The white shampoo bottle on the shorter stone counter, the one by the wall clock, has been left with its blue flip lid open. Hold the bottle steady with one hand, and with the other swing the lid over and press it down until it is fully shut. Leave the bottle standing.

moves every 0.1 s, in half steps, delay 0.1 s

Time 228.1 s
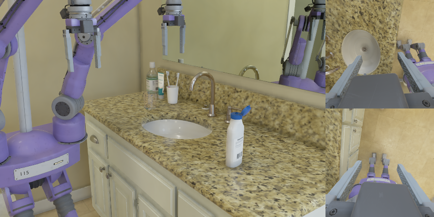C517 R442544495500600500425500434080e362527530 L512544574500600500425500434080e426525595

hold
R500492500e500492500 L502492499e500492500
R502476499e494470500 L502476499e496472499
R503460497e484444503 L501462498e487448498
R503456495499500498500e474428504 L503458495500500500500e479434498
R501466498500500500500e471434507 L501466498e477440499
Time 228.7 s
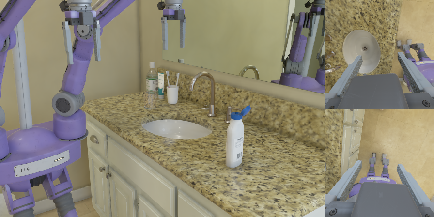C517 R442536495501600500425500434080e360518530 L512536574500600500425500434080e425516594

R499484502e480458504 L496482501e481460500
R497500505 L497498505
L497502505
hold
hold
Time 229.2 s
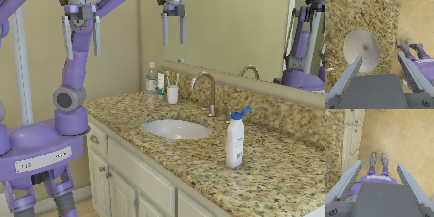C517 R442535496500600500425500434080e357512531 L512534574500600500425500434080e421511594

hold
R510508497499498498500 L506504492502500499460
R518516503498496494500 L508506485503502497460
R535526506498490486500 L515510473506502492460
R552538505496486480500 L521514458509502487460
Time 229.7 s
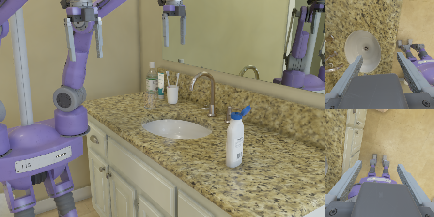C517 R445537496503600499427502432080e356512531 L513535572502600502425503434070e422511593

R564548504495482476500 L527520446510504484460
R573554505492480473500 L532522440511506482460
R578558508491480471500 L533524438511504482466
R578556510493480471500 L531524438511504482500
R576556510493480471500 L532524440511504482500
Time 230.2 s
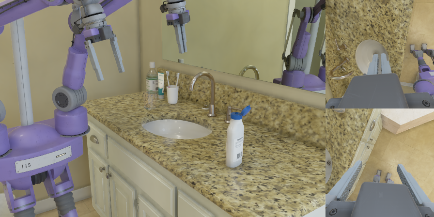C517 R466553498530595496444514418080e351510534 L522541555519597513424523439000e423512588

R576556510493480471500 L534524440511504482500
R578554510493480471500 L534524440513506481500
R578554510493480471500 L534524440513506481500
R576554510493478471500 L536526439511504482500
R575552513494480473500 L536526439511504482500
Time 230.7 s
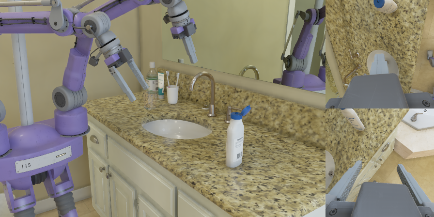C517 R485567500553585498463521409080e352510534 L530547540534591522427541445000e426515583

R575552513494480473500 L536526441511506482500
R577554512491480471500 L537526443512506484500
R577552512491480471500 L537526443512504484500
R575552513494480473500 L537528443513504481500
R575552513494480473500 L538528445513504481500
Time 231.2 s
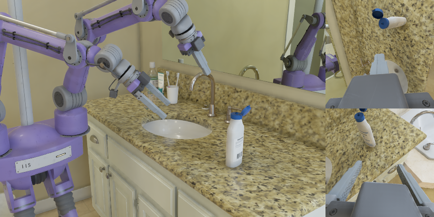C517 R506581504573568504487520403080e362514531 L540555524550581530433558454000e432521573

R573550513493478471500 L540528446511504482500
R574550517493478471500 L543530447511506482500
R574550517493480471500 L543532449511506482500
R574548517492480473500 L544534453511504482500
R574548517492480473500 L545536457513504481500
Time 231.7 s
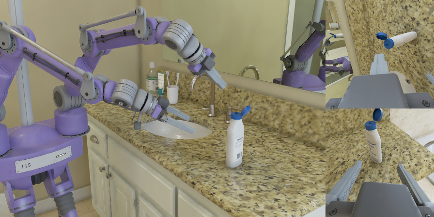C517 R526595508587546516511514402080e380525526 L552563510564568536442573464000e439531561

R573546520494480473500 L548538465513506481500
R569542521494480473500 L548540473512506484500
R560534519493482477500 L543534485509504487500
R547528517494486481500 L536528495507502488500
R531516512496492487500 L524520503505502490500
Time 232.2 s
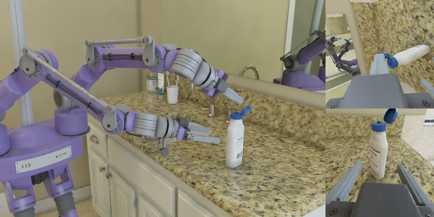C517 R545607513592527530530503405080e398545521 L564573502574554540453584475000e445543553

R519508507498496492500 L512512505
R509504503
R502502501 L501500502
hold
hold
R510502505 L505504503
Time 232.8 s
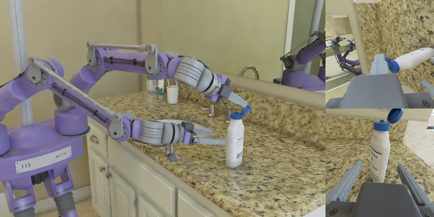C517 R549609515592523532533500406080e402552520 L567575503576550540455586477000e446544552

R522504510500498500500 L508508506
R541508517 L515516508
R553510522 L521522513
R558512524 L526524515502500499500
R555512523 L528522517
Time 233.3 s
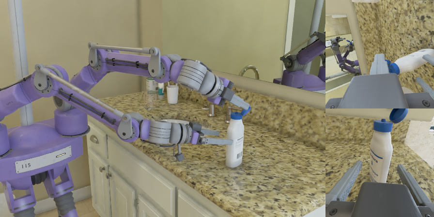C517 R558610519592523533534500406080e408563522 L570579505576550540455586477000e449546553

R547512517 L527522515
R538510514 L527520515
R526506509 L524516511499500498500
R516504505500500500460 L519512509
L512508507
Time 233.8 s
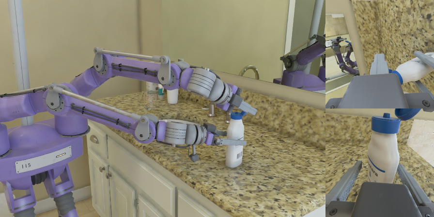C517 R568613523592523533534500406080e412575524 L577584509577550541456587477000e452550553

L507504504
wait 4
L500500500
hold
hold
L495496504
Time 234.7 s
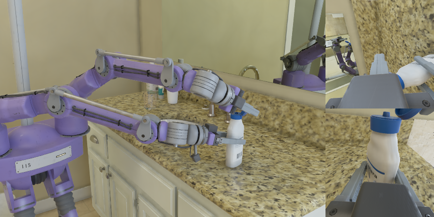C517 R569613523592523533534500406055e413577524 L579585510577549541456587477000e453551553

L490490509
L482478516
L477470522
L472472525
L469476528
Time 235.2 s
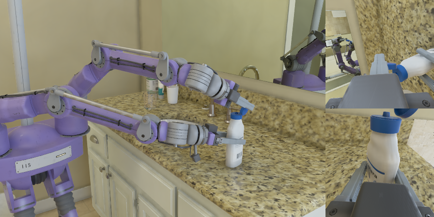C517 R569613523592523533534500406055e413577524 L574580514577549540456587477000e448541558

L466486531
L464496534
L466510531499500502500
L470522526
L482528516
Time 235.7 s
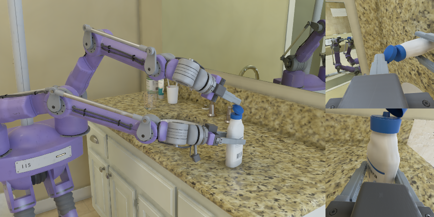C517 R569613523592523533534500406055e413577524 L566579522577550540456587477000e441531564

L490530509
L497530503
L502528499500500500500
L505532496
L507534496
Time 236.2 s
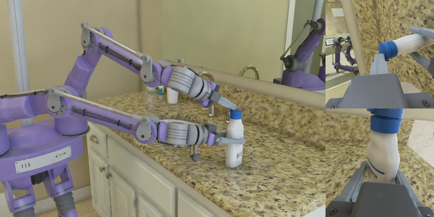C517 R569613523592522533534499406055e413578524 L563585524578548540457588478000e440529565

L509534495
L509534495
hold
hold
L509520495
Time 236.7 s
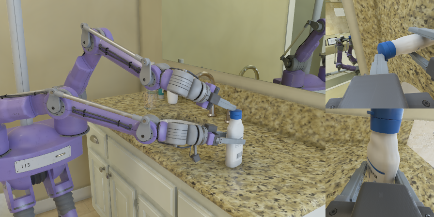C517 R569613523592522533534499406055e413578524 L563585524579546541459589479000e440529564

L507504496
L501484496
R500500500500500500525 L492462494
L481446491
L474444489
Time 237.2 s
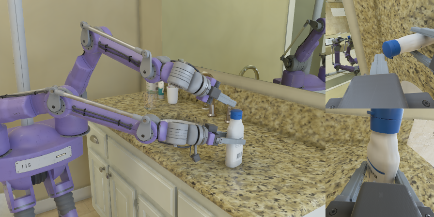C517 R569613523592523533534500406056e413577524 L562579523577550540456587477000e438528566

L466452485
R500500500 L463458482500500500540
R493498498 L461466483500500500540
R481496493 L461474483500500500540
R464492486 L466480483500500500540
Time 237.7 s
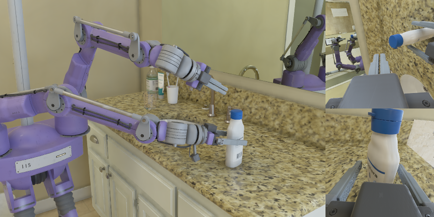C517 R568613522592522533534500406080e413576524 L553568519577550540456586477009e433524567

R448486480 L475486487500500500540
R434482476 L483492491500500500540
R428480476 L490496495502500499535
R432478477
R444480480
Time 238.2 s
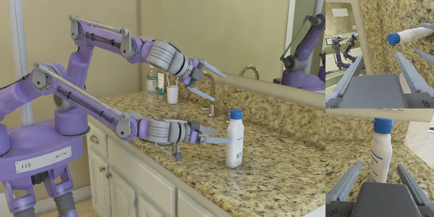C517 R552608517592522533534500406080e405556521 L547565516577550540456587477080e430522568

R460484485
R476490491
R491496497
hold
R500500500 L498500501
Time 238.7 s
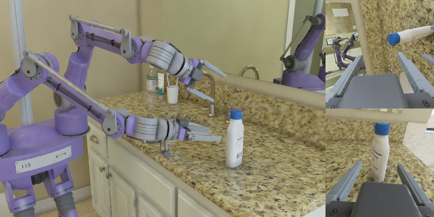C517 R544605514592523533534500406080e399547520 L547565516577550540456587477080e430522567

L498500501
hold
hold
hold
hold
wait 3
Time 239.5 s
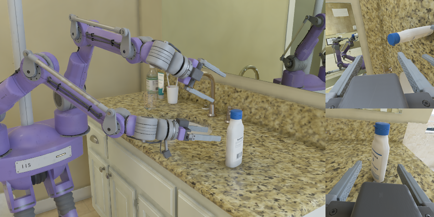C517 R544605514592523533534500406080e399547520 L547565516577550540456587477080e429522568

hold
hold
hold
hold
hold
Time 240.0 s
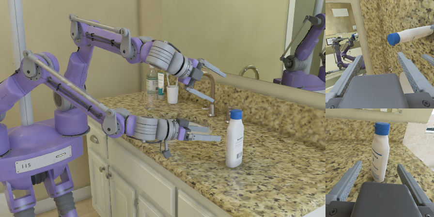C517 R544605514592523533534500406080e399547520 L547565516577550540456587477080e429522568

hold
hold
hold
hold
hold
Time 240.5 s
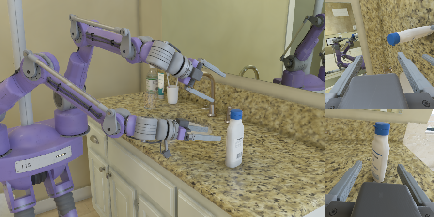C517 R544605514592523533534500406080e399547520 L547565516577550540456587477080e429522568

done
